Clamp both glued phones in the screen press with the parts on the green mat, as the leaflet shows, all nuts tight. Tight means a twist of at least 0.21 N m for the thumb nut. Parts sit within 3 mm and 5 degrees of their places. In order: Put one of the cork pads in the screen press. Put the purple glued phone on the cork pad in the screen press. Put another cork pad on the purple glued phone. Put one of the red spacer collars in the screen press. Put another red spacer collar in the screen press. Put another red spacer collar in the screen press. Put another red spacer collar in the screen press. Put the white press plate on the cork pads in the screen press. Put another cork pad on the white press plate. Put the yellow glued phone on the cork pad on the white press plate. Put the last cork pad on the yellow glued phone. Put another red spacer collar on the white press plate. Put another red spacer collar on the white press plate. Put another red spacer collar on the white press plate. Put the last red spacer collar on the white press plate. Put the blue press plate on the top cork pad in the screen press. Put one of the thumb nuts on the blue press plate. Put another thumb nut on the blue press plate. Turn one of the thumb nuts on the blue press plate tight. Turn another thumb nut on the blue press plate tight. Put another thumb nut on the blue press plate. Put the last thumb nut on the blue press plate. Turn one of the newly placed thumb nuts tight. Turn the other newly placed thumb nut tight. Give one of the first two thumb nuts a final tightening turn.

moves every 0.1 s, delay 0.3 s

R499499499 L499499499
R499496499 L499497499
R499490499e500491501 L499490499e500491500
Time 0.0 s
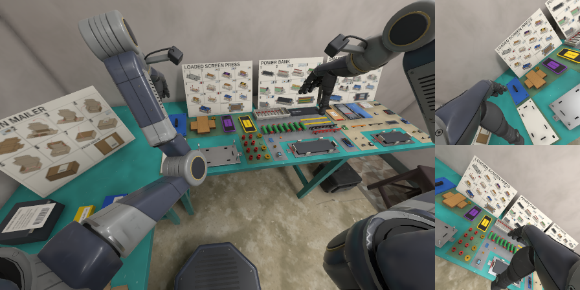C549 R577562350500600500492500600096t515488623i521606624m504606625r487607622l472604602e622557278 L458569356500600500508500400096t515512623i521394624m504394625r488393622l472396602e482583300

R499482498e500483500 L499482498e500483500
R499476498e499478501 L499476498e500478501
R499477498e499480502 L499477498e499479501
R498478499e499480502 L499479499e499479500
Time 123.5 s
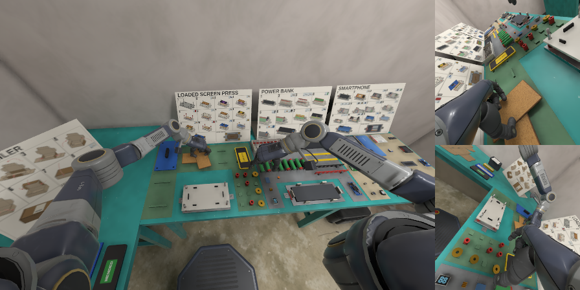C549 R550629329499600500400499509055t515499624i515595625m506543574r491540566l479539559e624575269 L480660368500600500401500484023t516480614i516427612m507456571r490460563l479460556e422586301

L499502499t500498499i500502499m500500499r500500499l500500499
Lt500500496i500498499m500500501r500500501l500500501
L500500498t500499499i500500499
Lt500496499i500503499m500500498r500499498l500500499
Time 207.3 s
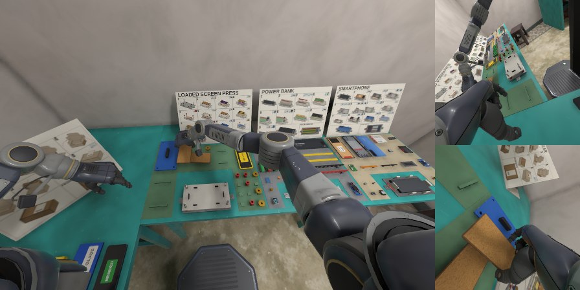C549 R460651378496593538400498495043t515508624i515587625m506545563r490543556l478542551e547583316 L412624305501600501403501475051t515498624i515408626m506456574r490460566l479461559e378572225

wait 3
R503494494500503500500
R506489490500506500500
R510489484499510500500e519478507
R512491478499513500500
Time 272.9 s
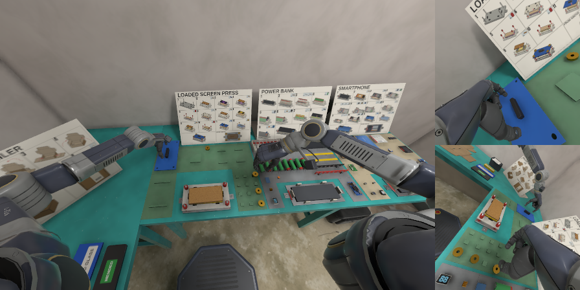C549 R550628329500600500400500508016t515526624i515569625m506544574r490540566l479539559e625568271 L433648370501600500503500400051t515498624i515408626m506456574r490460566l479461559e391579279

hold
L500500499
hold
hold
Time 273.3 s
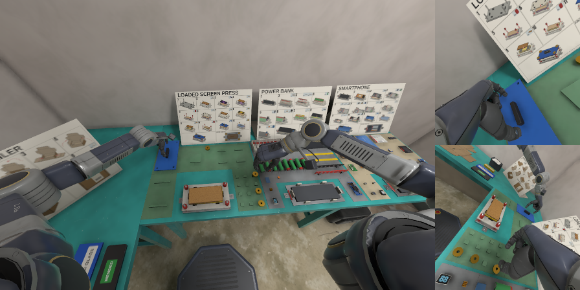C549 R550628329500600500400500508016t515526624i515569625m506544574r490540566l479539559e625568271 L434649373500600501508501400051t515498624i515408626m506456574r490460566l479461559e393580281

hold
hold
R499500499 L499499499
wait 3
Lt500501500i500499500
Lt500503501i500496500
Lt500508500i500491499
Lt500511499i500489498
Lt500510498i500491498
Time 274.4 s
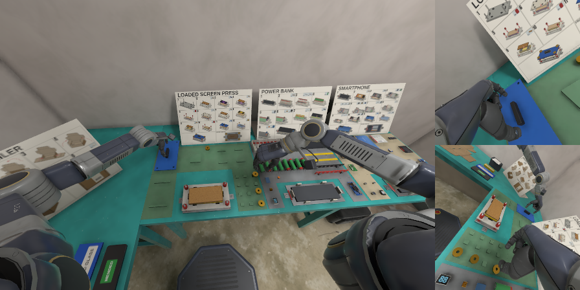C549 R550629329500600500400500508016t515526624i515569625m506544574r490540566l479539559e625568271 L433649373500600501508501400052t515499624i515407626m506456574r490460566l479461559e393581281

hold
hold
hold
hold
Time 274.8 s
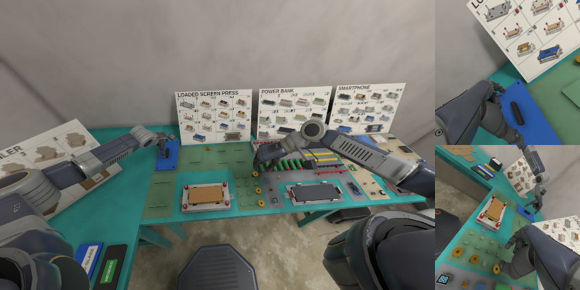C549 R550628329500600500400500508016t515526624i515569625m506544574r490540566l479539559e625568271 L433649373500600501508501400069t515510623i515395624m506456574r490460566l479461559e393581281

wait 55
L500508499t500489502i500512502
L499515499499500500500
L500517499t500489503i500511503m500500499e505506503
L499515499t500498500i500503500m499500500e504505502
L500511499t500492499i500509499m499500500
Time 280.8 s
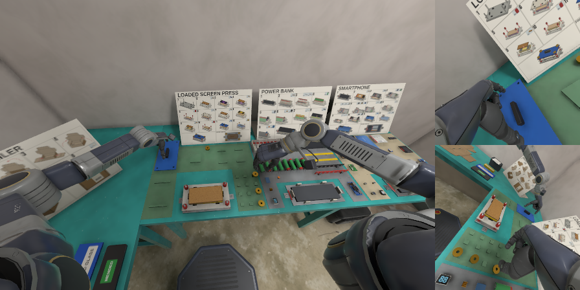C549 R550628329500600500400500508016t515526624i515569625m506544574r490540566l479539559e625568271 L433650373500600501508501400068t515510623i515397624m506456574r490460566l479461559e394581281

R499499498 L500507499t500494499i500506499m500500501
Lt500492499i500509499m501500500
Lt500490500i500512500
Lt500489500i500511500
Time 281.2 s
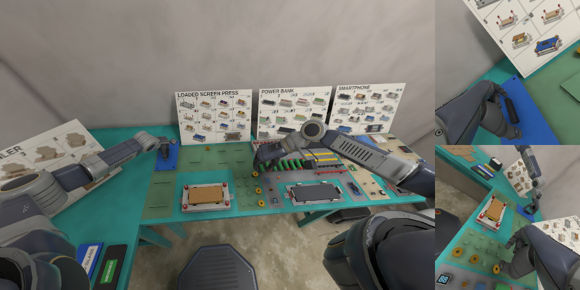C549 R550629329500600500400500508016t515526624i515569625m506544574r490540566l479539559e625568271 L433657373500600500508500400051t515499625i515410626m506456574r490460566l479461559e395584281

Lt500489500i500499500
Lt500493500i501508500m500500499
Lt501485499i502517498m500500497r500500497l500500497
L500498499t501480497i502527495
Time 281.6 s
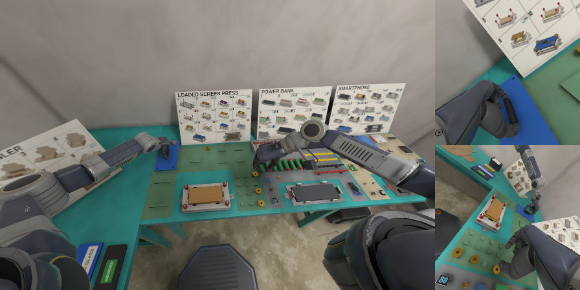C549 R550628329500600500400500508016t515526624i515569625m506544574r490540566l479539559e625568271 L433658373500600500508500400037t515490625i515419626m507456574r490460566l479461559e396585282

L502490497500501500500m500500497r500500497
L504482494501503500500t501477496m500500497r500500497l501499498
L510481488501508500500t502476496m500500497l501499498
L516484482500513500500m500500497r500500497l500499498e491489494
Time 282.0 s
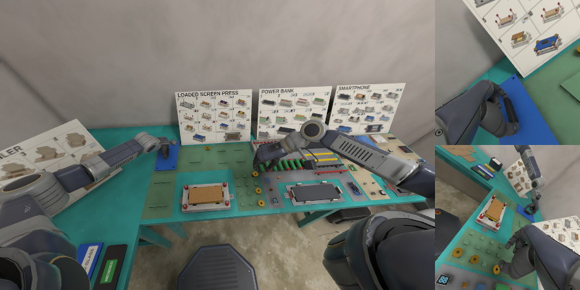C549 R550628329500600500400500508016t515526624i515569625m506544574r490540566l479538559e625568271 L433658373500600500508500400036t515489625i515419625m507456572r490460563l479460557e396585281

L520485478500516500500m500500497r500500497l500500498e491487494
L522485475500517500500e491488493
L523485474500518500500t500476496m500500497r500499498l500499498
L523485474499519500500
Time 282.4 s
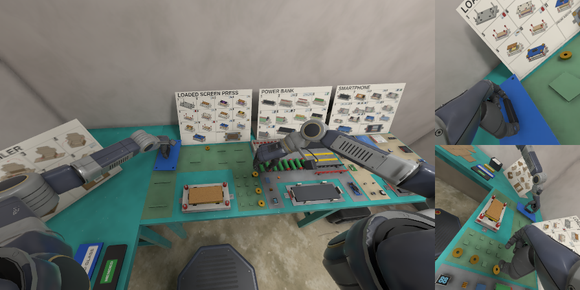C549 R550628329500600500400500508016t515526624i515569625m506544574r490540566l479538559e625568271 L438651368500600501496501400036t516489625i514420625m507456568r490460560l479459555e392581279

L523484474499518500500
L524485474500518499500m500499498r500499499l500499499
L523487474500518499500e496487498
L523490474500518500500
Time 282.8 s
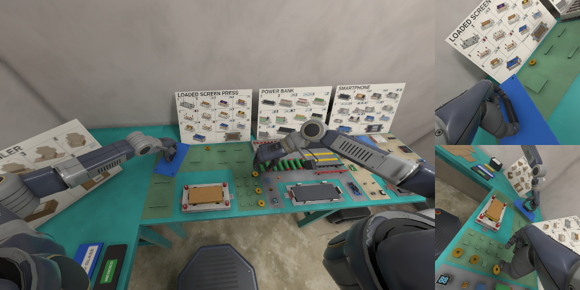C549 R550628329500600500400500508016t515526624i515569625m506544574r490540566l479539559e625568271 L448645358500600500469500405036t515489624i514420625m507456565r490460558l478459552e388576275

L523494475500519500500r499499499
L524496474500519500500
L523498474500518500500
L523499474499518500500
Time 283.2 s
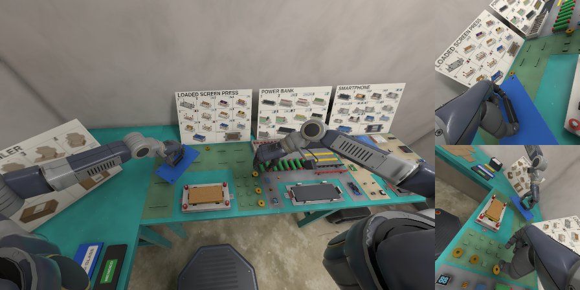C549 R550628329500600500400500508016t515526624i515569625m506544574r490540566l479539559e625568271 L458639346500600501444501417036t515489624i514420625m507455563r490459557l478458551e386571274

L523499474499518500500e504499507
L524499474500518499500e505501507
L523499475500518499500e506502508
L523499474500518500500
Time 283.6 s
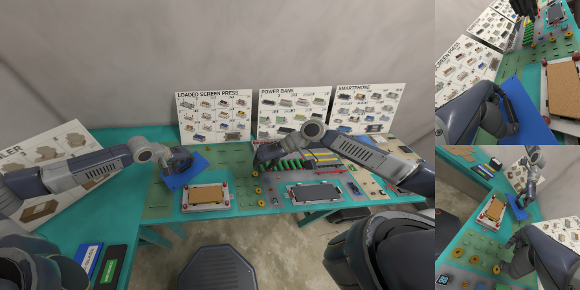C549 R550628329500600500400500508016t515526624i515569625m506544574r490540566l479539559e625568271 L469639335500600500423500436036t515489624i514420625m507455563r490458556l478458551e386570275

L523499474500518500500
L523499474500518500500
L522499476500517500500
L520499479500515500500e509503512
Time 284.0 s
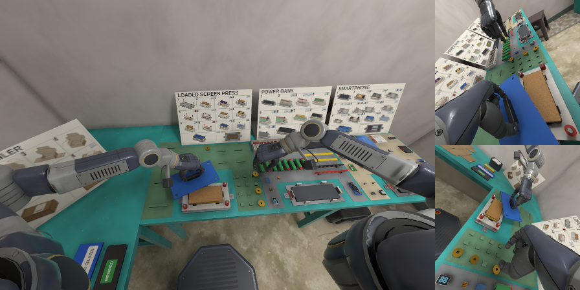C549 R550629329500600500400500508016t515526624i515569625m506544574r490540566l479539559e625568271 L479639324500600501408500460036t515489624i514420625m507455563r490458556l478458551e388571278

L514501483500511500500e507502509
L508504489500507500500e506503506
L504505494e504504503
L501504498499501499500e502504501
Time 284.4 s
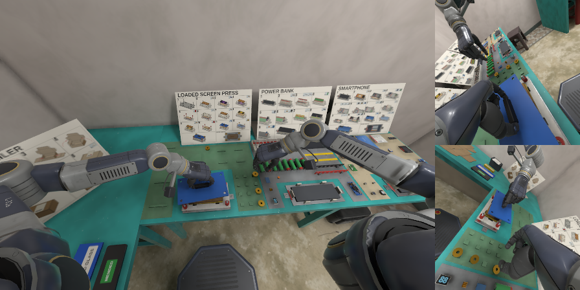C549 R550628329500600500400500508016t515526624i515569625m506544574r490540566l479539559e625568271 L489639314500600501401500485036t515489624i514420625m507455563r490458556l478458551e392573283

L500502499
R500499499 L499500499500500500500
hold
hold
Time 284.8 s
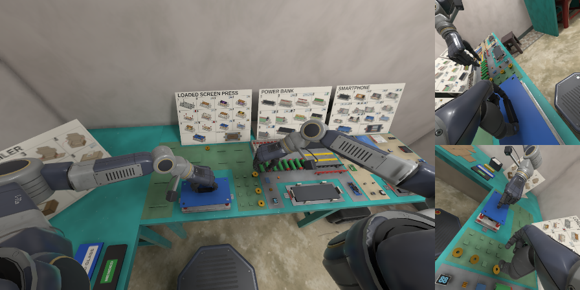C549 R550629329500600500400500508016t515526624i515569625m506544574r490540566l479538559e625568271 L491641311500600500400500492036t515489624i514420625m507455563r490458556l478458551e394574285

L500499499
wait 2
L500503499
L500507498501501501500
L500509498
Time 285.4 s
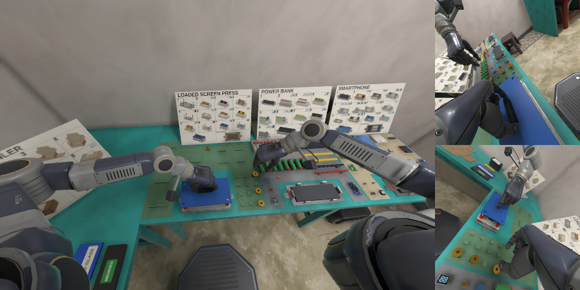C549 R550628329500600500400500508016t515526624i515569625m506544574r490540566l479539559e625568271 L491641311500600500400500492036t515489624i514420625m507455563r490458556l478458551e394574285

L500508499
L500506499
L500505498
hold
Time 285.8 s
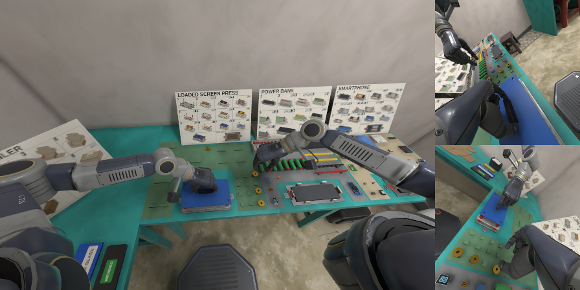C549 R550628329500600500400500508016t515526624i515569625m506544574r490540566l479539559e625568271 L491644311499600501400499492036t515489624i514420625m507455563r490458556l478458551e395575285

hold
hold
L499500499t500488499i502512499
Lt499500500i500501500
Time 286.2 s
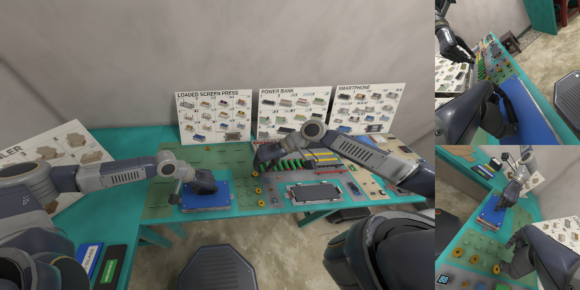C549 R550628329500600500400500508016t515526624i515569625m506544574r490540566l479538559e625568271 L491647311499600501400500493037t515489624i514420625m507455563r490458556l478458551e395577285

L500501499t500502500i500499500
Lt500503500i500498500
Lt500503500i500497500
Lt500506500i500492500m500501503r500501502l500501501
L499499499t500504500m500501506r501503503l501503503
Lt501502500i501496500r500501506l500502503
R500502498t500494500i500506500 L500495500i501499500m500500506r500500504l501502505
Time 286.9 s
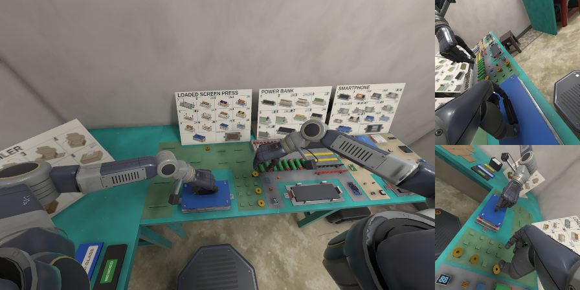C549 R550628329500600500400500508016t515526624i515569625m506544574r490540566l479539559e625568271 L491647311499600501400499492041t514493624i514417625m507455563r490458556l478458551e395577285

R500509495500497500500 L500487501m500500506r500500503
R500517491500492500500 L499481505500498500500t500493500i500507500r500500505l501501505
R501527487500488500500i500501500e497513503 L499481515500495500500t500488500i500513500r500500504e501489504
R501534485501485500500 L499486527500492500500t500488500i500512500l500500502e505491508
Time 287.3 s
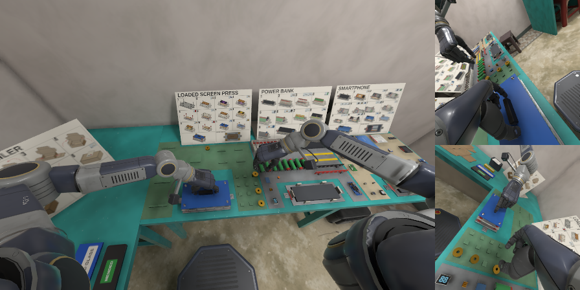C549 R550629329500600500400500508017t515525624i515570625m506544574r490540566l479538559e625568271 L491646311499600501400499492048t515496624i515411625m507456569r490460561l478460555e395577285

R501535485501485500500 L499493538499489499500t500490500i500505500e507496509
R501530486500487499500 L498500545500488499500t500498500i500504500
R501521489500490499500 L498505548500487500500t500498500
R501513492500493500500 L498508549500486500500t500501500i500502500e516504514
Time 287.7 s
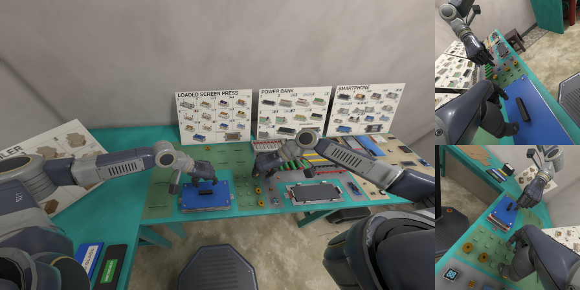C549 R550640324499600500400499492024t515520624i515574625m506544575r490540566l479539559e624574271 L491639319499600501401499485032t515486624i515422625m507456574r490460566l479461560e396573287

R500507495500496500500 L498511548501486500500t500492499i501508499m500500499r500500499l500500499
R500503498 L498512548501486500500t500499500i500501500m500500501r500500501l501500500
R500501499 L498513548501486500500t500499500i500499500r500500501e522508514
L498514548501486500500r500500501e524507514
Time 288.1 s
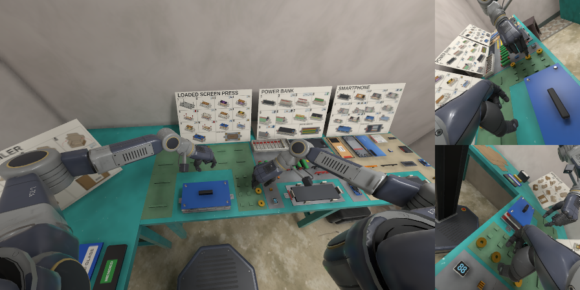C549 R551651319500600500403500476024t515520624i515574625m506544575r490540566l479539559e622580272 L491641340500600499406500466027t515483624i515426625m507456574r490460566l479461560e401574292

L498514547501486500500e527508514
L498513545501487500500e529509513
L498511541501489500500e530507512
L498509533501491500500e527506510
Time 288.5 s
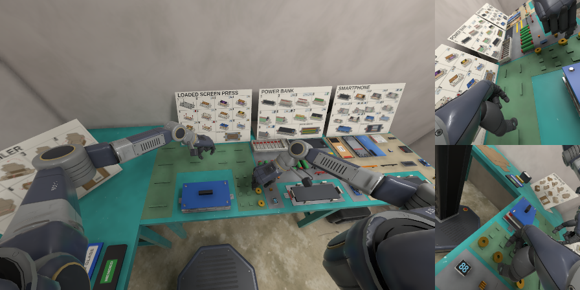C549 R551652319500600500403500474024t515520624i515574625m506544575r490540566l479539559e622580272 L490647362500600499415500447024t515480624i515427625m507456575r490460567l479461560e411577298

L499506523502493500500e521504508
L499504514501495500500
L498502508501497500500
L499501504
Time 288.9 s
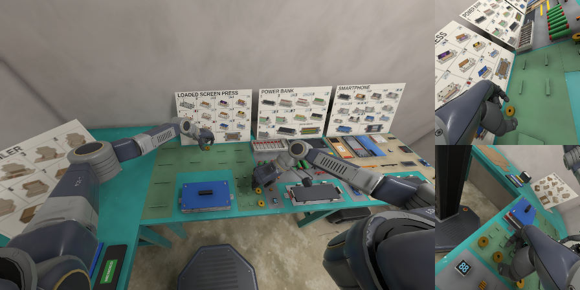C549 R551652319500600500403500474024t515520624i515574625m506544575r490540566l479539559e622580272 L489652380500600499426500433024t515480624i515426625m507456575r490460567l479461560e423580304

hold
hold
L499499498
hold
